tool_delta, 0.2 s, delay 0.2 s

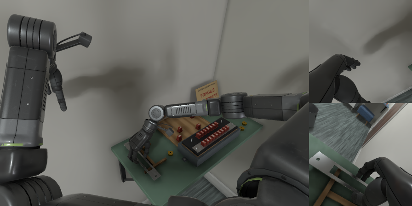R -64 675 568, -2 100 -1, -79 -2 -61, 32, tips 15 23 125, 24 70 125, 6 70 125, -10 40 60, -21 39 54. L -281 291 463, 0 100 0, 61 0 -79, 96, tips 15 12 123, 21 -106 124, 4 -106 125, -13 -107 122, -28 -104 102. Base. Camera 704, 0 56 83, 100 0 0

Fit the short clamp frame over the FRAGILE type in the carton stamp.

R519463435503500519486t501510498i499495499m500495498r500501497l500500499 L500500500 B500500500
